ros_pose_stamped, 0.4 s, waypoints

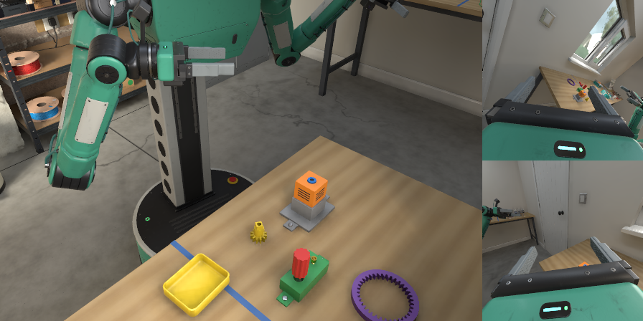R 447 -160 317, 44 90 -7, 89 -42 17, 110. L 347 457 289, 90 -42 -7, -36 -84 42, 110. Base. Camera 1043 -537 630, -64 45 -62, 57 82 0
right_pose: {position: {x: 0.4466, y: -0.1603, z: 0.3173}, orientation: {x: -0.586, y: -0.438, z: -0.607, w: 0.311}}
right_gripper: {position: 0.1100}
left_pose: {position: {x: 0.3466, y: 0.4565, z: 0.2891}, orientation: {x: 0.732, y: -0.003, z: 0.618, w: 0.286}}
left_gripper: {position: 0.1100}
base: {forward: 0.0000, left: 0.0000, turn_left: 0.000}

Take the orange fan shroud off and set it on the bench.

right_pose: {position: {x: 0.4445, y: -0.1597, z: 0.3178}, orientation: {x: -0.586, y: -0.438, z: -0.607, w: 0.310}}
left_pose: {position: {x: 0.3450, y: 0.4570, z: 0.2893}, orientation: {x: 0.732, y: -0.003, z: 0.619, w: 0.287}}
base: {forward: 0.0050, left: -0.0009, turn_left: 0.023}
